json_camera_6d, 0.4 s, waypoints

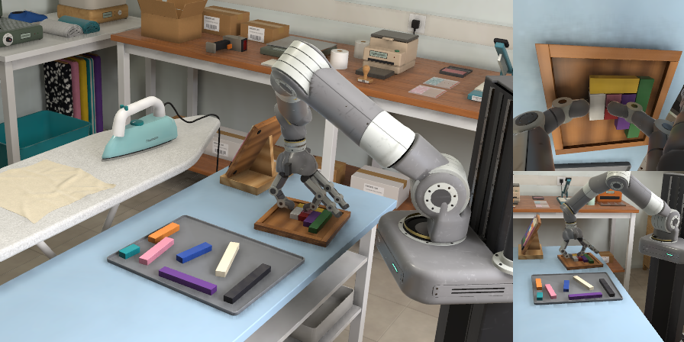R 118 105 2046, 7 94 32, 90 8 -42, 25, tips 0 -25 158, 30 124 157, 0 23 161, -30 125 157. Base. Camera 1698, 5 -92 -39
{"arm": {"position": [0.118, 0.105, 2.046], "rotation": [0.425, -0.321, 0.846, 0.902, 0.075, -0.425], "gripper": 0.025, "thumb": [0.000, -0.025, 0.158], "index": [0.030, 0.124, 0.157], "middle": [0.000, 0.023, 0.161], "ring": [-0.030, 0.125, 0.157]}, "base": [0.000, 0.000, 0.000]}

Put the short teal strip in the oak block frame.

{"arm": {"position": [0.103, 0.088, 2.029], "rotation": [0.425, -0.321, 0.846, 0.902, 0.075, -0.425], "gripper": 0.026, "thumb": [0.000, -0.025, 0.158], "index": [0.030, 0.123, 0.158], "middle": [0.000, 0.024, 0.161], "ring": [-0.030, 0.124, 0.157]}, "base": [0.000, 0.000, 0.000]}
